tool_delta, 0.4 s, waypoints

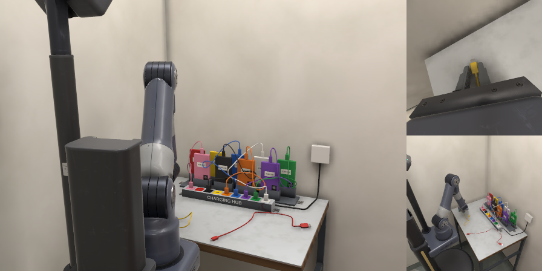R -242 575 1316, -52 75 42, 63 0 78, 20. Base. Camera 590, 0 22 97, 100 1 0

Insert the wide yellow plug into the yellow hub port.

R504500496499501499480 B500500500
